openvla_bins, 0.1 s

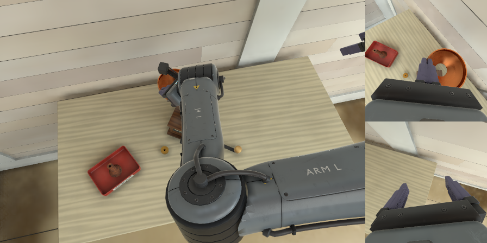R 620 -282 876, -25 -3 97, 79 -58 19, 94. L -57 -93 779, -54 0 84, 56 -75 36, 2. Base. Camera 955, 0 -40 -92

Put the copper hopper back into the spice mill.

128 128 128 128 128 128 255 140 135 123 128 128 128 1 128 128 128
